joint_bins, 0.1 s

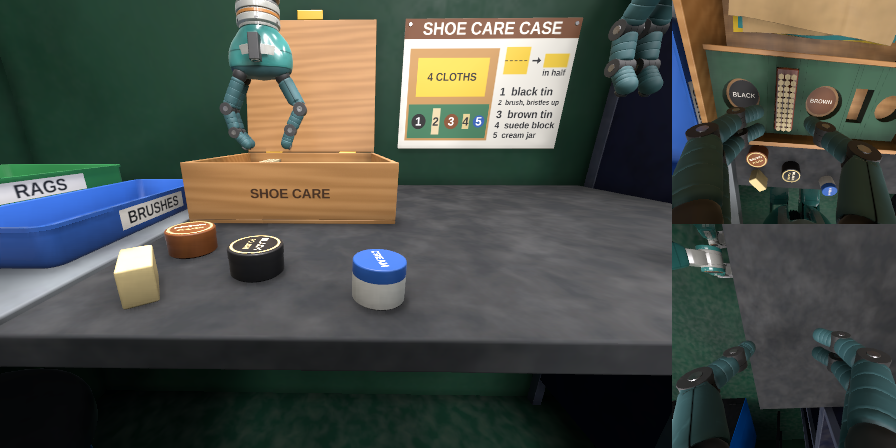R joints 140 96 -88 118 113 -96 53, 435 -293 180, 0 -1 -100, 100 -1 0, 63, tips 0 -41 145, 12 40 147, -12 40 147. L joints 125 46 -74 64 -84 98 -42, 632 109 124, 0 0 -100, 2 -100 0, 43, tips 0 31 145, 12 -30 146, -12 -29 146. Torso joints 327. Base. Head 0 17. Camera 182 0 123, 96 0 -29, 0 -100 0

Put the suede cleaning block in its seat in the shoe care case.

128 128 128 128 128 128 128 129 128 128 128 128 128 128 128 128 128 128 135 130 143 130 129 141 88 128 128 128 128 128 128 128 128 128 128 128 128 128 128 128
